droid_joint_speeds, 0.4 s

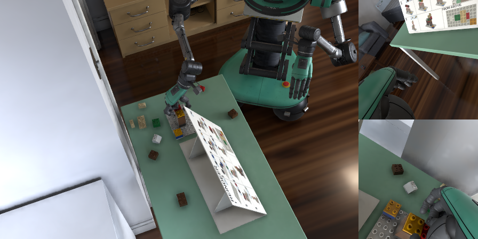R joints 114 37 -98 67 64 -76 92, 743 -284 93, 9 17 -98, 58 -81 -8, 22, tips 16 21 107, 17 72 108, 6 43 73, -10 40 64, -22 40 57. L joints 61 27 -23 123 29 -114 36, 544 155 151, 0 0 -100, -100 0 0, 96, tips 15 12 123, 21 -106 124, 4 -106 125, -13 -107 122, -28 -104 102. Torso joints 106. Base. Camera 1627 89 1546, -49 -21 -84, -27 96 -8

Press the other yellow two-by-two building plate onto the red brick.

[0.09, -0.23, -0.18, -0.20, 0.00, -0.18, -0.15, 0.87, 0.003, 0.019, -0.005, 0.004, -0.017, -0.004, 0.000, 0.000, 0.000, 0.000, 0.000, -0.003, 0.000, 0.000, 0.002, 0.01, 0.00, 0.00, 0.00, 0.00, -0.01, 0.00, 0.00, 0.000, 0.000, 0.000, 0.000, 0.000, 0.000, 0.000, 0.000, 0.000, 0.000, 0.000, 0.000, 0.000, 0.000, 0.000, -0.002, 0.000, 0.000, 0.000]
